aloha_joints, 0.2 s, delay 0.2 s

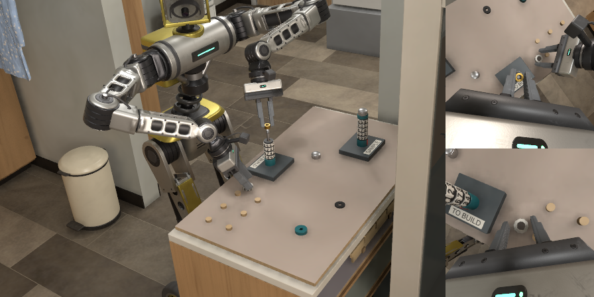R joints 104 61 -124 121 -107 39 22, 435 -183 40, 36 35 -87, 70 -71 0, 45. L joints 107 16 -97 110 -101 65 59, 420 -66 173, 38 -32 -87, -64 -76 0, 17. Torso joints 432. Base. Camera 1522 -1225 1080, -64 56 -52, 71 70 -10
[1.864, 0.287, -1.700, 1.922, -1.765, 1.133, 1.028, 0.15, 1.808, 1.063, -2.167, 2.108, -1.873, 0.678, 0.379, 0.40, 0.432, 0.000, 0.000, 0.000]

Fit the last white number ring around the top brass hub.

[1.859, 0.286, -1.704, 1.923, -1.773, 1.130, 1.031, 0.00, 1.785, 1.057, -2.169, 2.099, -1.899, 0.663, 0.391, 0.40, 0.432, 0.000, 0.000, 0.000]
